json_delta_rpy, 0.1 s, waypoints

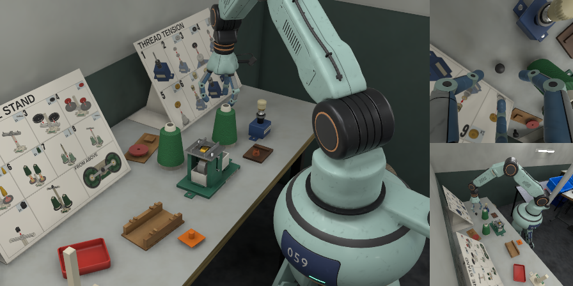R -256 -558 100, 1 -2 -100, 91 42 0, 70, tips 0 -43 147, 37 22 147, -38 22 147. Base. Camera 806 410 808, -63 -58 -52, -69 72 3

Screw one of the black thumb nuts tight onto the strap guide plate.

{"arm": {"position": {"x": -0.2, "y": -0.4, "z": -29.3}, "rotation": {"roll": 0.1, "pitch": -0.1, "yaw": 1.1}, "thumb": {"thumb_x": 0.0, "thumb_y": -0.6, "thumb_z": 0.0}, "index": {"index_x": 0.0, "index_y": -0.1, "index_z": 0.1}, "middle": {"middle_x": 0.0, "middle_y": -0.1, "middle_z": 0.1}}, "base": {"forward": 0.2, "left": 0.4, "turn_left": 0.0}}
